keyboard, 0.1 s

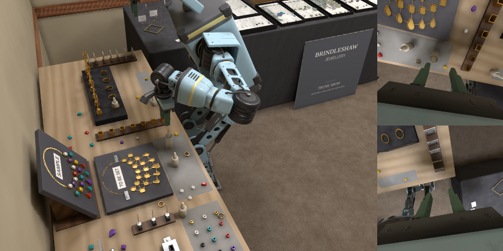R -276 754 1685, -1 100 -1, -36 1 93, 40. L -80 880 981, 1 100 0, -37 0 93, 48. Base. Camera 1033, 1 68 73, 100 -2 0

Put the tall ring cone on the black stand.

L> d3 f8 s2
